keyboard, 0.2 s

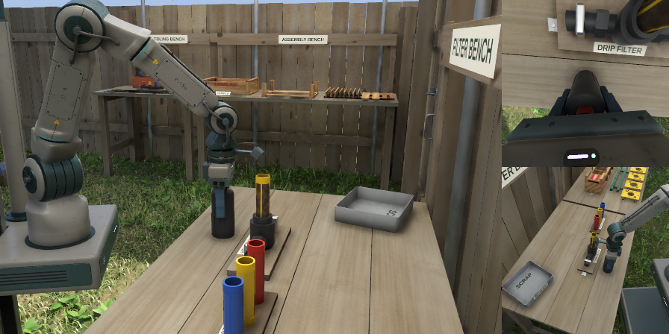R -69 405 1077, 0 100 2, -9 2 -100, 55. Camera 479, 0 27 96, 100 0 0

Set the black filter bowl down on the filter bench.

> f1 z17
